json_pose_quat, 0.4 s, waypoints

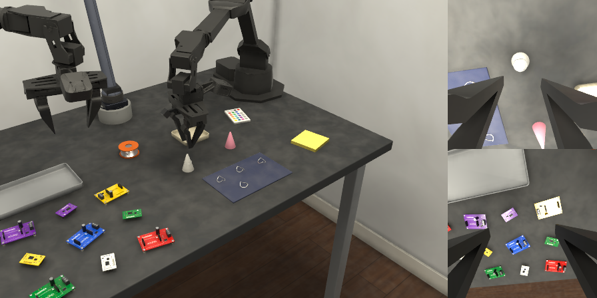R 353 -199 193, -3 -7 -100, 3 100 -7, 66. L 364 59 82, -1 1 -100, -100 9 1, 38. Camera 1190 -355 625, -72 45 -53, 53 85 0
{"right": {"position": [0.353, -0.199, 0.193], "rotation": [0.012, -0.017, -0.999, 0.035], "gripper": 0.066}, "left": {"position": [0.364, 0.059, 0.082], "rotation": [0.002, -0.674, 0.738, 0.008], "gripper": 0.038}}

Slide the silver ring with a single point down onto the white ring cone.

{"left": {"position": [0.360, 0.066, 0.110], "rotation": [0.003, -0.674, 0.738, 0.001], "gripper": 0.037}}
